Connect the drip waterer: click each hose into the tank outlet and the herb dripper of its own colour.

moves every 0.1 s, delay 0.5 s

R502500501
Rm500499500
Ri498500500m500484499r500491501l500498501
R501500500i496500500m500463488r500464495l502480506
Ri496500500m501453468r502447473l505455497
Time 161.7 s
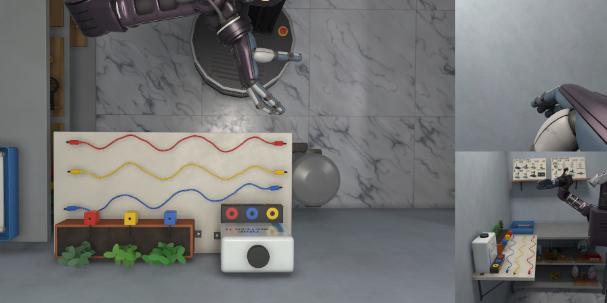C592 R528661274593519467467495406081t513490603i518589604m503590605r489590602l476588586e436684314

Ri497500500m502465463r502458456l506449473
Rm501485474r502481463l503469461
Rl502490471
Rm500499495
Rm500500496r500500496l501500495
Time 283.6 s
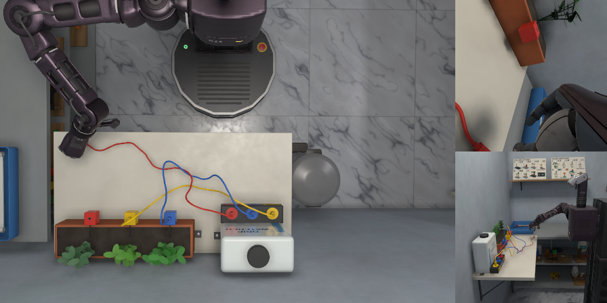C592 R387777246443582505477490403015t513520605i513558606m505537562r492534555l482533550e386721323

hold
hold
hold
hold
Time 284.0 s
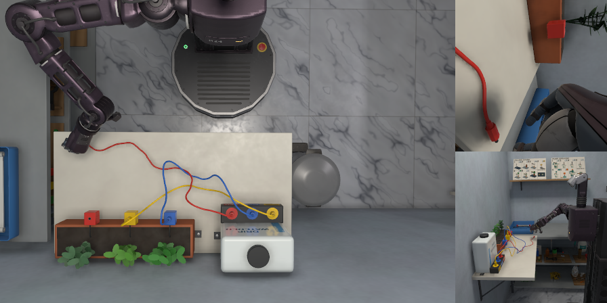C592 R385783249430571508488499401015t513520605i513558606m505537562r492534555l482533550e386722320

hold
R500500499
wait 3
R498505501
R495511501
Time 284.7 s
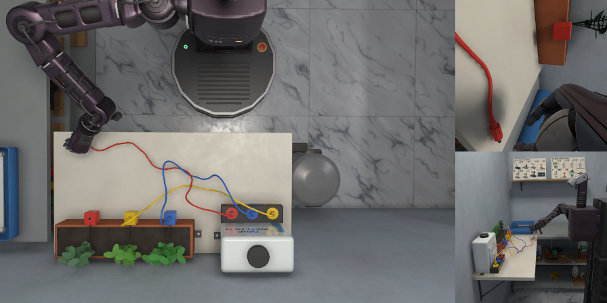C592 R385784249429570508489500401015t513520605i513558606m505537562r492534555l482533550e386722319

R493518501
R493521500
R494519500500501501500
R496515500
R498511501500500500500
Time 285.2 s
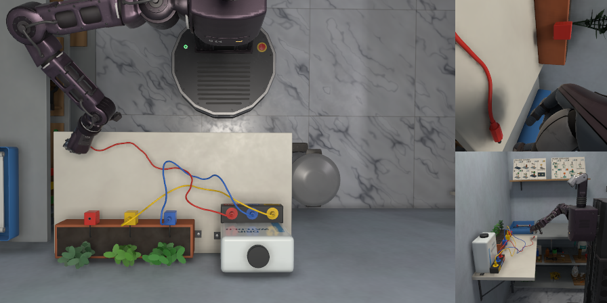C592 R385785249429570508489500401015t513520605i513558606m505537562r492534555l482533550e386722319

R499507500
hold
hold
hold
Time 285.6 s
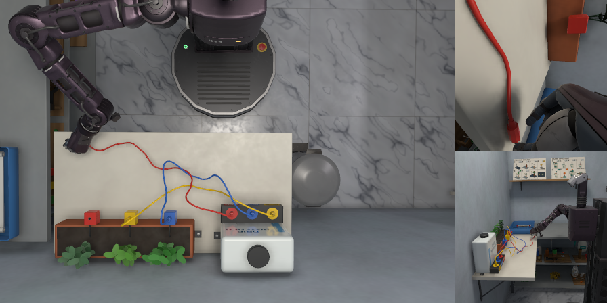C592 R381793249428569508488500401015t513520605i513558606m505537562r492534555l482533550e387724317

Rt500506500i500493500
hold
Ri500493500
Rt500505500i501493500
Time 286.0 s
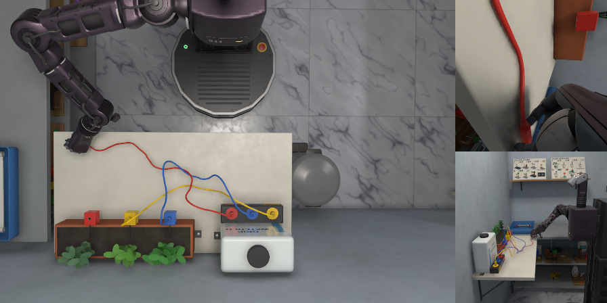C592 R381797249428569508489500401015t513520605i513558606m505537562r492534555l482533550e387725315

Rt500505500i501493500
Rt500503499i501494498
Rt501509497i502489496m500500498r500500499l501500499
Rt501512496i502488495m500500497r500500497l501500498
Rt501508497i501493497
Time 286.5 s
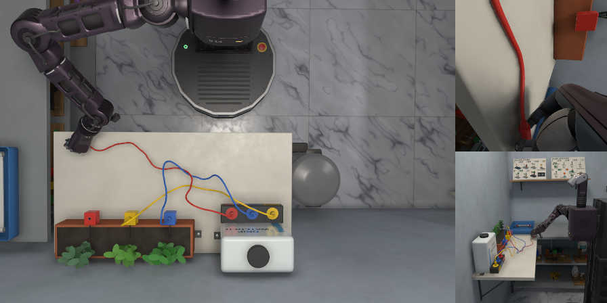C592 R381797249429569508489500401007t513525605i513552606m505537562r492534555l482533550e387725315

R501500501m500500497l500500498
Rt501507498r500500498l500500498
Rm500500497r500500498
hold
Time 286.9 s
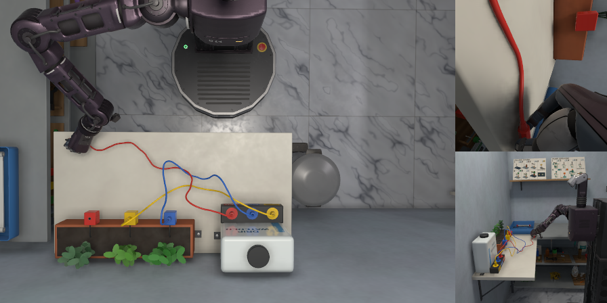C592 R381797249428569508488500401005t512526605i513549606m505537562r492534555l482533549e387725315

R501498500t501509497i501491497m500500497r500501498l500501499
R501492499498502497500t501511497l500501498
R501484497495504493500i501490497m500500498r500501498
R501476496493505490500m500500498
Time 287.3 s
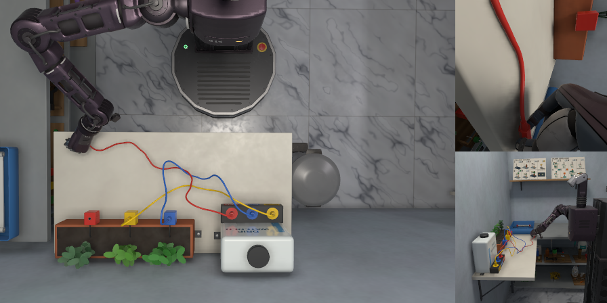C592 R381797249428569508488500401005t513526604i513549606m505537558r492533552l482533547e387725316

R501470495491506487500i502489496r499501498l500501499
R501467495491507486500
R501467495491507486500
R501468494491508486500
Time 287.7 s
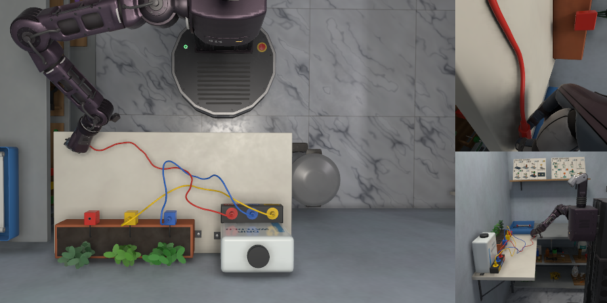C592 R381796249430571508487499401005t513526604i513549605m505537555r492534550l482534545e387724316

R502469493490508486500
R503472491490507486500
R503474489491507486500
R504477486491507486500
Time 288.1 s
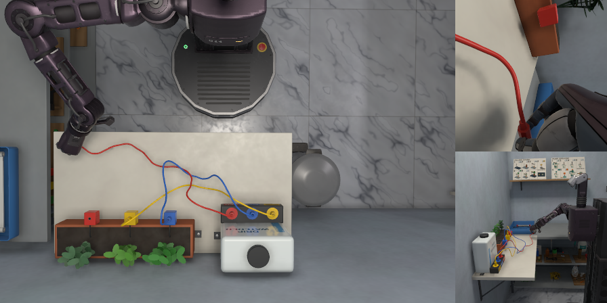C592 R381785247444582505478491403005t513526604i513549605m505537553r491535548l482535543e386721324

R505480483490508486500
R506483480490508486500
R507486479491507486500
R508489476491507486500
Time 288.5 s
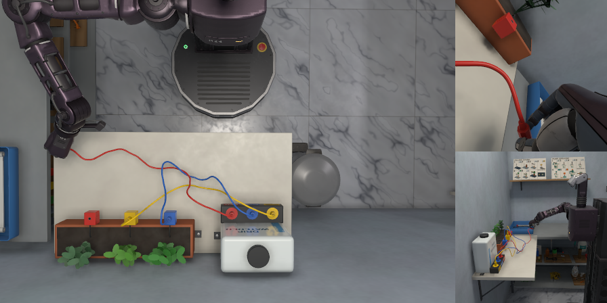C592 R382772244462593498465483408005t513526604i513549605m505537553r491535548l482535543e385720329

R509491473490507486500
R509493473490507486500
R509493472490508486500
R509493472491508486500
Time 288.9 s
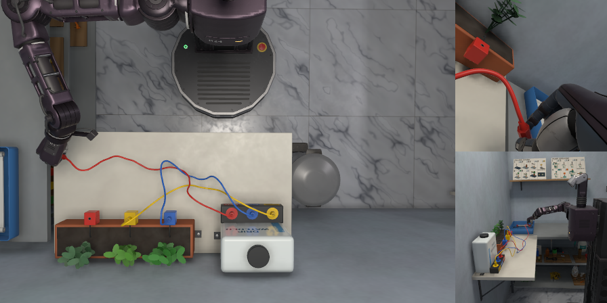C592 R384764237481597488451480415005t513526604i513549605m505537553r491535548l482535543e385719327

R509494472491507485500t502511497i501491497m500501499r500501499l500500499
R509495472490507486500
R510495472490508486500
R510496473490507486500
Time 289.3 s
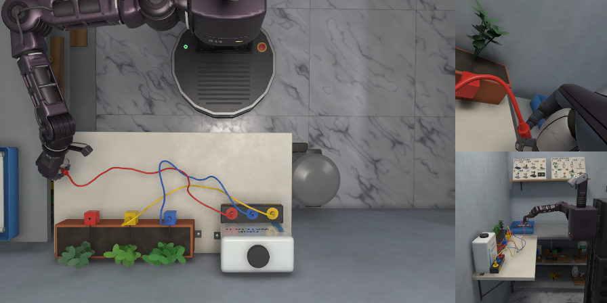C592 R388760226500597475439480424005t513526604i513549605m505537553r491535548l482535543e386719321

R510497472490507486500
R509498472491508486500
R510500473491508486500
R509504475491507488500
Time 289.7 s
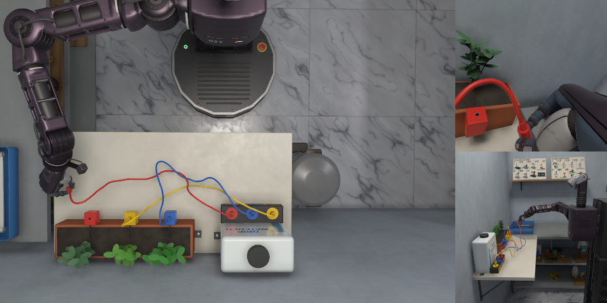C592 R392758213516591462427485433005t513526604i513549605m505538553r491536547l482535543e387719312

R508508480493505490500e506498483
R505509488496503494500
R502506497498501498500t503512496i502489496
R501505501t502511497i501490497
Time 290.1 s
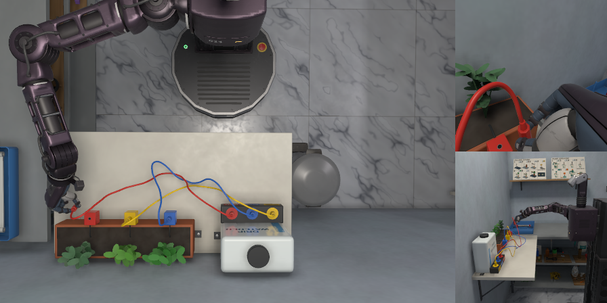C592 R396756201529580448418493443005t513526604i513549605m505538553r491536547l482535542e390720304

hold
hold
R501499501
hold
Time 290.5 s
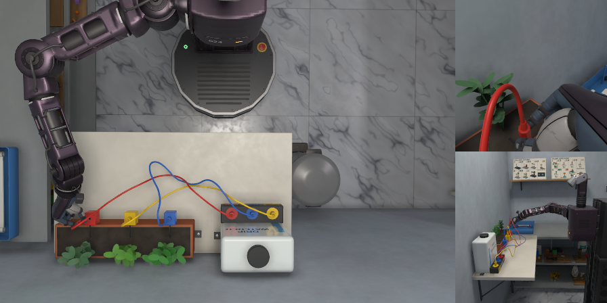C592 R399759191536569438413500450005t513526604i513549605m505538553r491536547l482535542e392720297

hold
hold
R501499502
hold
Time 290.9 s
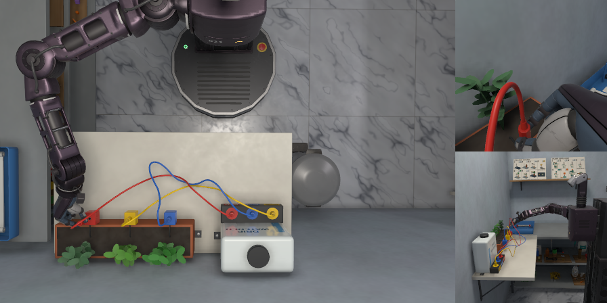C592 R399760191536569437413500450005t513527604i513549606m505538552r491536547l482535542e392721297

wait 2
R502504500502500502500
R503510500503500503500
R503513500503500503500
R502512500
R502510500
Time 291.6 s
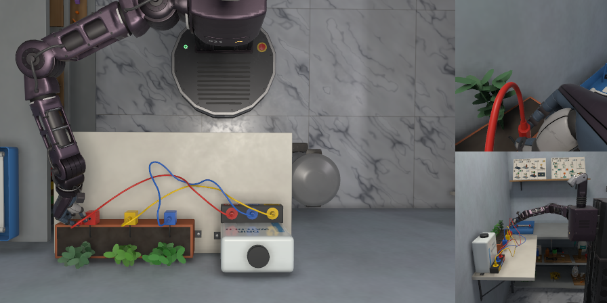C592 R399760192536569437413500450005t513527604i513549606m505538552r491536547l482535542e392721297

R501507501
R501503501
hold
hold
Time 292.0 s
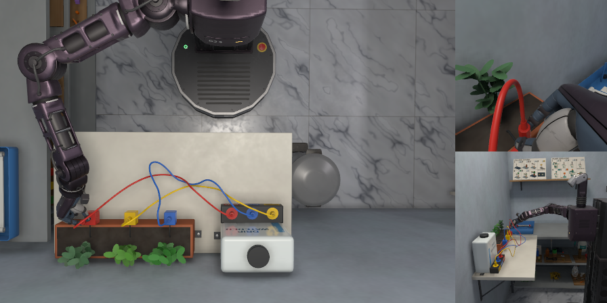C592 R399765191534573440413499450005t513527604i513549606m505538552r491536547l482535542e393722295

hold
hold
hold
hold
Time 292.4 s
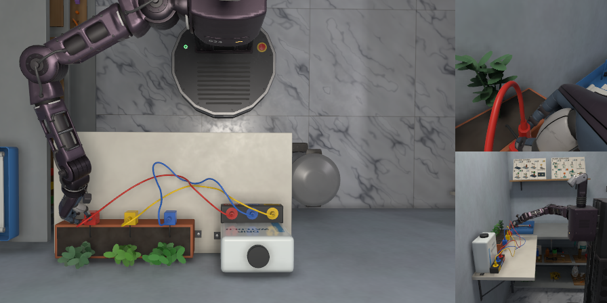C592 R400767191534572440413499450005t513527604i513549606m505538552r491536547l482535542e393723295

hold
hold
R501500501499500501500
hold
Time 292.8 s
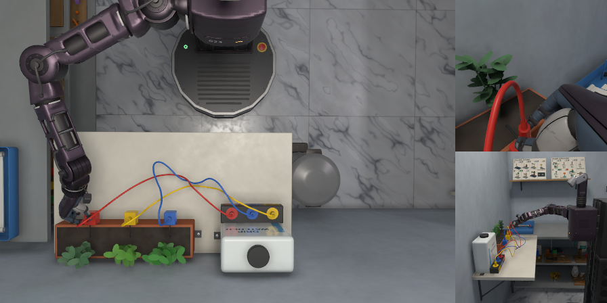C592 R400767191534572440413499450005t513527604i513549606m505538552r491536547l482535542e393723295

R501501500
R501502500
R501503500
R501503501
R501504501
R502504501
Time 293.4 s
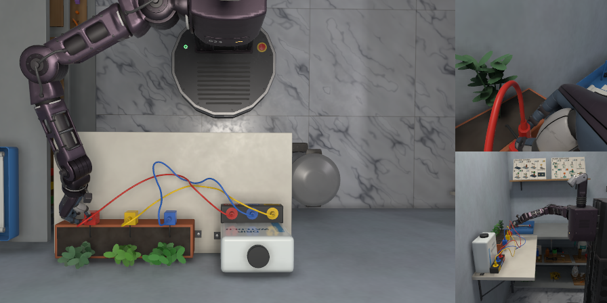C592 R400767191533572439413498450005t513527604i513549606m505538552r491536547l482535542e393723295

hold
R501501501t500511497i502488496
Rt500513496i502486495
Rt501516495i503484494
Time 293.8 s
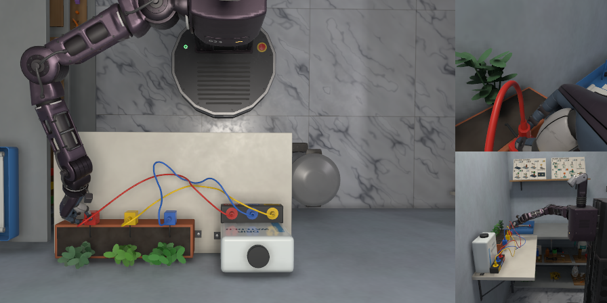C592 R399769191533572439413498450005t513527604i513549606m505538552r491536547l482535542e393723295

Rt501518493i503482492
Rt502520492i504480491
R501502500t502523491i502478489
R501503500t502523490i501478489
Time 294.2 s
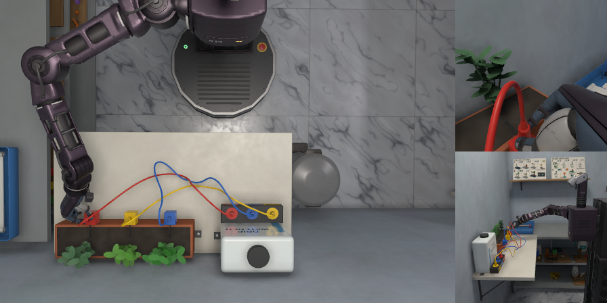C592 R400769191533572439413498450005t514527604i513549606m505538552r491536547l482535542e394724295

R501505500
R501507500
R501507500
hold
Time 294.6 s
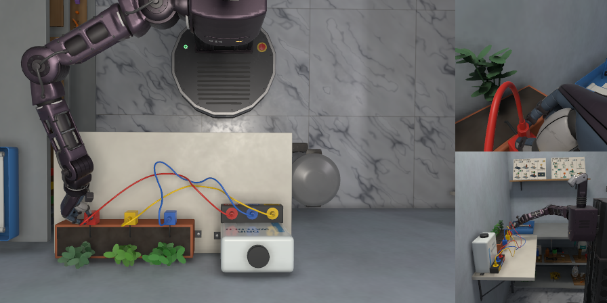C592 R400770192533572439413498450004t513527604i517548606m505538552r491536547l482535542e394724295

R501504500
R501502499
R501501499
hold
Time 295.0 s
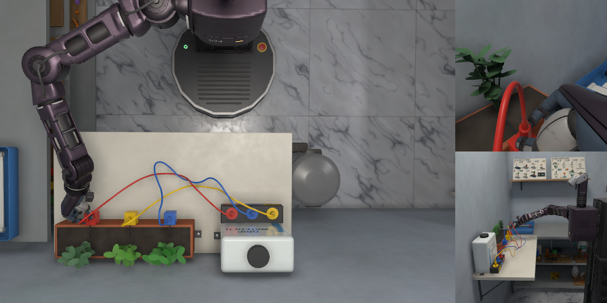C592 R400770192533572439413498450004t513527604i514548605m505538552r491536547l482535542e394724295

hold
hold
R501504500t503525489i504475487
R501506499t504526488i505474486
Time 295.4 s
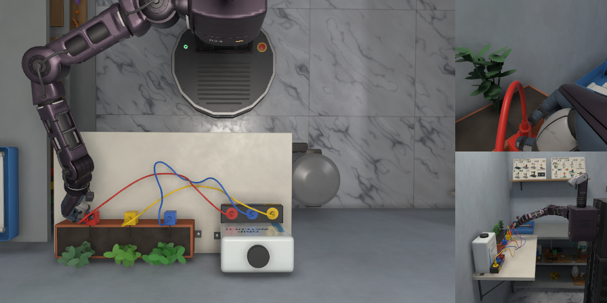C592 R400770191533572439413498450004t513528604i514549606m505538552r491536547l482535542e394724294

R501508499
R502510500
R502508500
hold
R502504499t500525489
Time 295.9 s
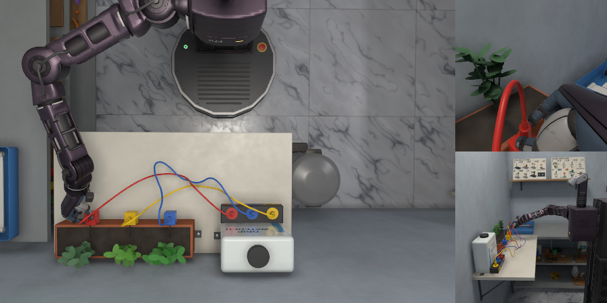C592 R400770191533572439413498450004t513528604i514548605m505538552r491536547l482535542e394724294

R502501499
R502501500
R502501500500500500500
hold
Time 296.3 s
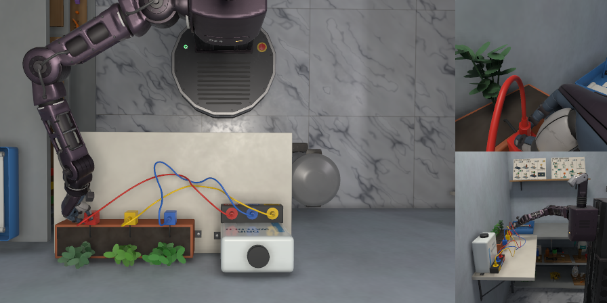C592 R399771191533572438413497450003t516528603i513549605m505538552r491536547l482535542e394725294

hold
Rt501520492i504479490
R501500500t500507498i501493498
Rt500499500i500501500
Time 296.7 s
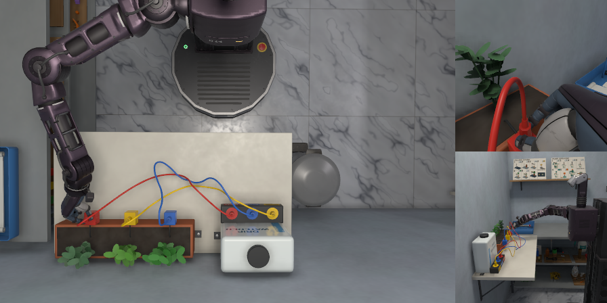C592 R399771191533572439413498450003t514528604i513549605m505538552r491536547l482535542e394725294

R501499500t500497500i499503500
R502496501500501500500t500496500i499505500
R502492502t499495500i499506499m500498503r500499503l500499503
R501489502501501499500m500497505
R501488502501501498500t499499501i500502500m500499504r500498506l501498505
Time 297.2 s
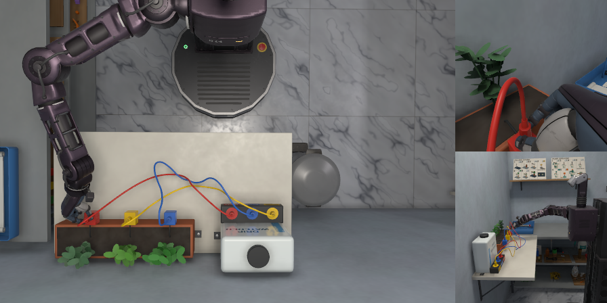C592 R399771191533572439413498451004t514527604i513549606m505538552r491536547l482535542e394725294

R501490502m500500503r500500504l500499502
R501494501500501500500m500500502r500500503l500500501
Rt500501500m500500502r500500502l500500501
Rm500500502
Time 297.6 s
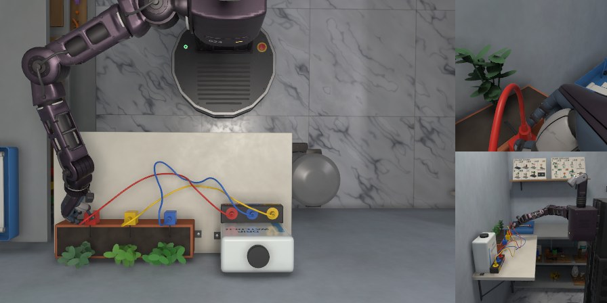C592 R400769191533572438413498451011t514523604i513554605m505538553r491536547l481535543e394724295

R501499501m500500502r500500502
Rm500500502l501500501
Rm500500502r500500501l501500501
Rt499506500i500495500m500501502l501500502
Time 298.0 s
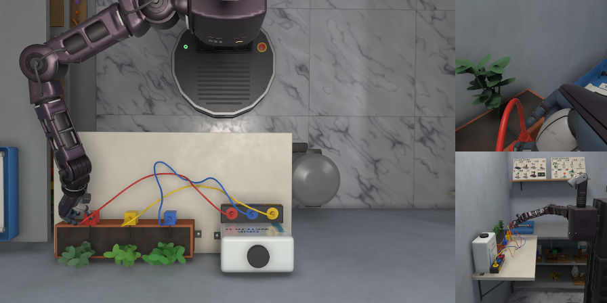C592 R399766192533572439412500453012t513522605i513557605m506536558r492535553l481533547e393723295

R502499501
Rt500506500i501494500l500500501
Rt501506500i501494500
Rt501505499i501495499
Rt501514495i502487495m500500498r500500498l500500498
Rt500502500i500498500m499500500r500499500l500500501
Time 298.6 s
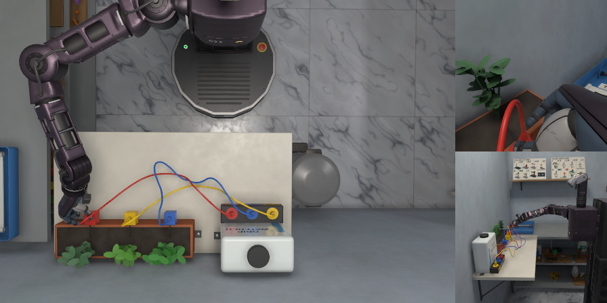C592 R399766192533572439412500453010t513523605i513556606m506536561r492534555l482533549e393723295

Rt500505499i500495499l500500501
Rt501514495i502486495m500500499r500500499l500500499
Rt502520491i504480491m500500497r500500497l501500498
R501501501t502516494i503485494
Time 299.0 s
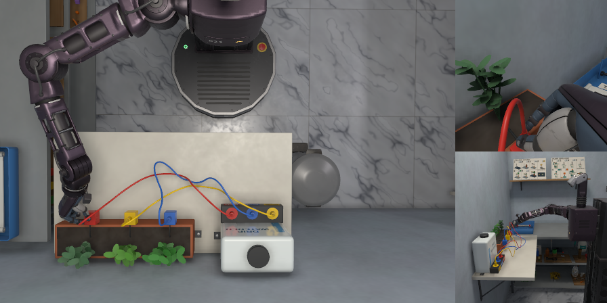C592 R400766192533572439412500453000t513530605i514549606m506537562r492534555l482533550e393723295

R501503500t501512496i502489496m500500497r500500498l501500498
R501505500t501509497i501491497m500500497r500500498
R501508499t500507498i500493498r500500498l500500498e501498498
R500511499t500506498i501495498m500500498r500501498l500500498e502501496
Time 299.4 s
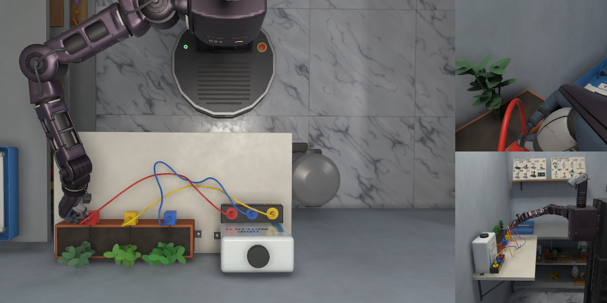C592 R400766192533572439412500453000t513531605i513547606m505537561r492533555l482533550e393723295

R500514499t499505499i500496499l500501499e502504496
R500517499t499504499i500497499m500500501r500501500
R500519498t498506498i500495498l500501501
R501520498i500496499r500500501l500500501
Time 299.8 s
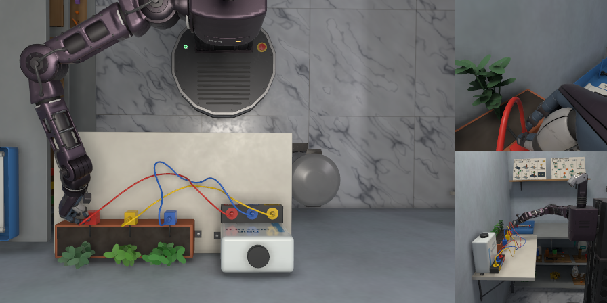C592 R400766192533572438412499453000t513532604i514547606m505537557r492533552l483533547e393723295

Rt497505499m500500501
Rt496510497i500492498
hold
Rm500500499r500501499l500500499
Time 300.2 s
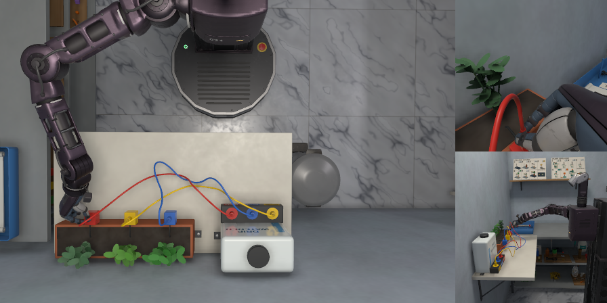C592 R400767192533571437412499453000t516531605i514547606m505537556r492534550l482534546e393723295

Rm500500498
R502515498t497509497
R502510499t497510497
R502504500m500500501
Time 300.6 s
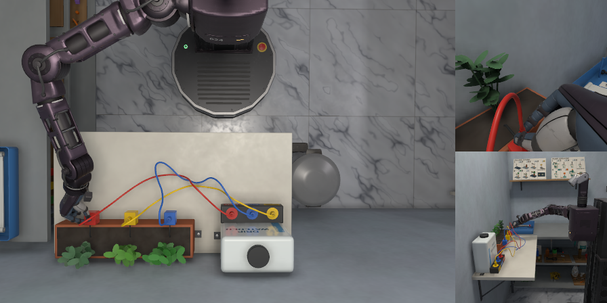C592 R399768192533570437412499453000t517530605i515547606m505537558r492534551l482534546e394724294

R502501500
R502499500t498511496i501491496
R502497501t499513496i502489496
R501496501t499514495i502488495m500500499
Rm500500498r500500499l500501499
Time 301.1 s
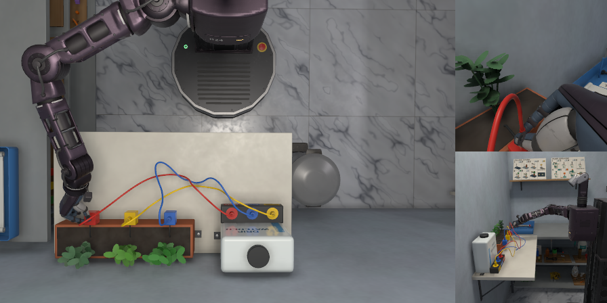C592 R399768192533571437412499453000t516530605i514546606m505537556r492535550l482534546e394724295

R501497501t500511496i502490496r500500498l500501498
Rm500500498
Rt500512496m500500498r499501498
Ri502489496l500501499
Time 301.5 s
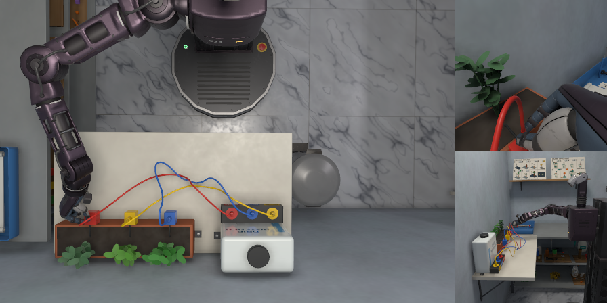C592 R399767192533572439412500453000t514531605i513547606m505537557r492535550l482534546e393723295

Rm500501498
Rt501513496
R501496502
Ri502488495
Rt501514495
Ri502487495
Rt501515495
Ri501487495
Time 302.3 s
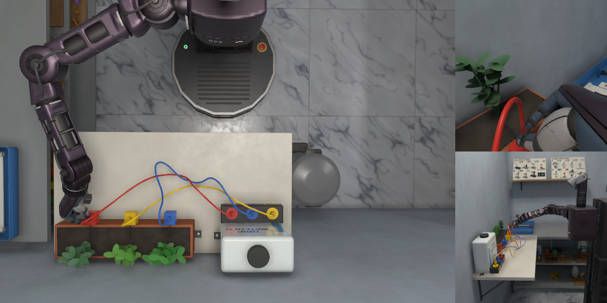C592 R399767192533572439412500453000t513531605i514547605m505538553r491536547l481535543e393723295

R501498502t501512496i501489496m500500501l500499500
R501499502t500500498i499501499m500499504r501498502l501498502
R499497504t500487500i498514500m500499507r500498506l501498505
R497492508t500482500i498518500m500498506r500498507l501498506
R495486514i498517500m500500503
R493480518i499508500m500500502r500500503
R493477524i500502500m500500503l500500501
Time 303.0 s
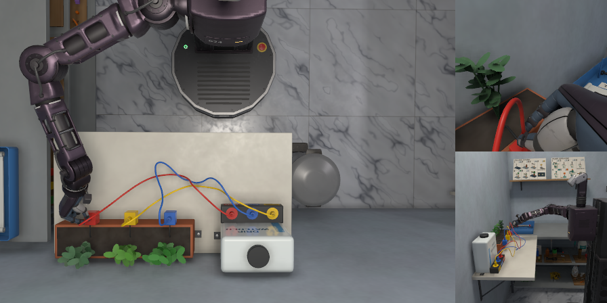C592 R400767192533572439412500453000t512531605i515547606m505538553r491536547l481535543e393723295

R495476529
R497475534
R498475539
R500475542
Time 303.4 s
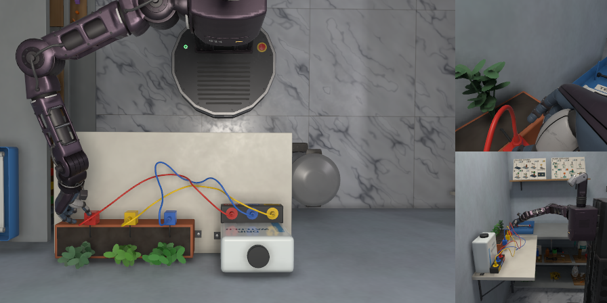C592 R398763195532572438412500453024t512515605i512565606m505536560r491533554l482532549e392722298

R501475544
R501478540e497502538
R501484530e499503528
R502491517e500503516
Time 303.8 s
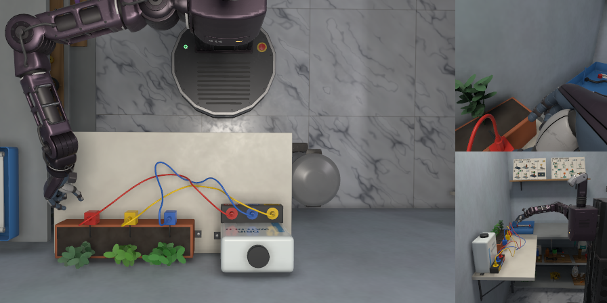C592 R395752208532572438412499453026t512513605i512566606m505536562r491534555l482532550e388719311

R502496506
hold
hold
hold
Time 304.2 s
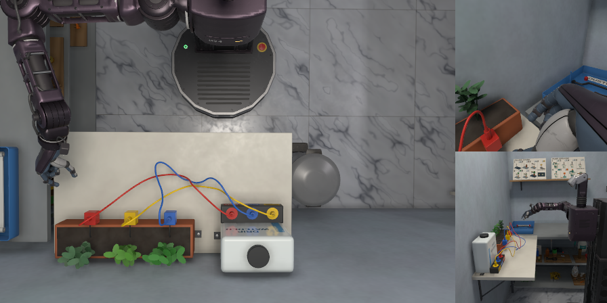C592 R395743225532572438412499453026t512513605i513566606m505536562r491534555l482532550e385718327

hold
hold
R501500499
R501501498
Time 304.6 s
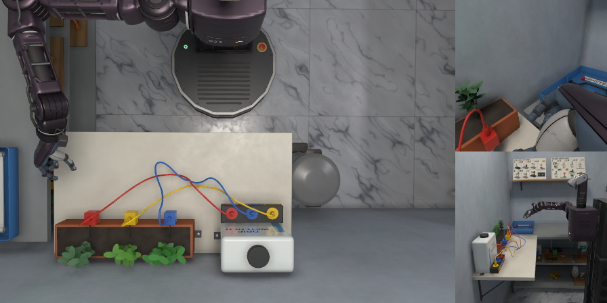C592 R395741228533572439412500453026t512513605i513566606m505536562r491534555l482532550e385719332

hold
hold
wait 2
R501500500
hold
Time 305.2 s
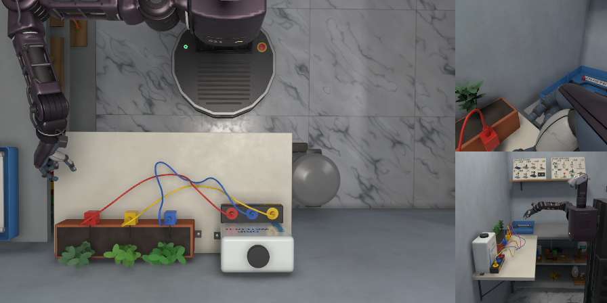C592 R395742228533572439412500453026t512513605i513566606m505536562r491534555l482532550e385719331

hold
hold
hold
hold
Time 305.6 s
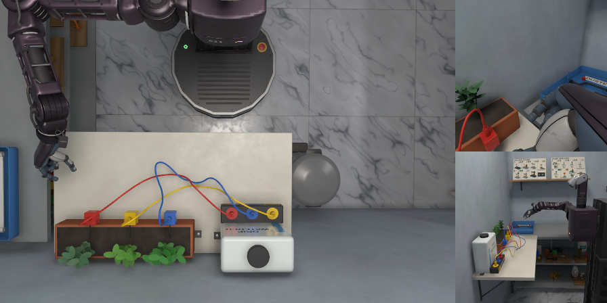C592 R395742228533572439412500453026t512513605i512566606m505536562r491534555l482532550e385719331

hold
hold
hold
hold
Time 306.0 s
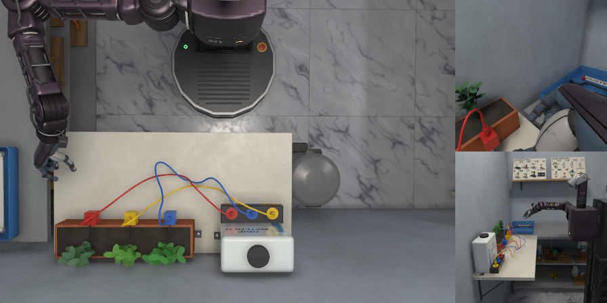C592 R395742228533572439412500453026t512513605i513566606m505536562r491534555l482532550e385719331

done
